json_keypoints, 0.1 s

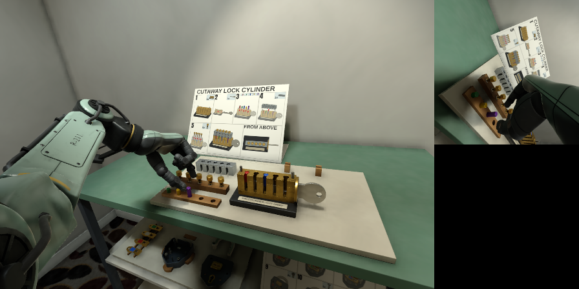R 386 233 83, 28 -45 -85, 91 41 8, 20, tips 19 29 149, 20 83 150, 8 52 89, -13 48 79. Camera 155 -201 358, 58 73 -36, 75 -65 -10
{"arm": {"points": [352.4, 286.4, 185.1, 367.7, 224.5, 81.5, 403.6, 240.9, 84.6], "thumb": [19.3, 29.2, 148.7], "index": [19.9, 83.3, 150.1], "middle": [8.2, 52.3, 89.4], "ring": [-13.4, 48.3, 79.4]}}

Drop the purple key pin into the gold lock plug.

{"arm": {"points": [352.8, 286.0, 181.8, 367.7, 224.6, 77.9, 403.2, 240.8, 80.8], "thumb": [19.7, 28.6, 148.7], "index": [19.8, 82.9, 150.1], "middle": [8.1, 52.3, 89.5], "ring": [-13.4, 48.5, 79.3]}}
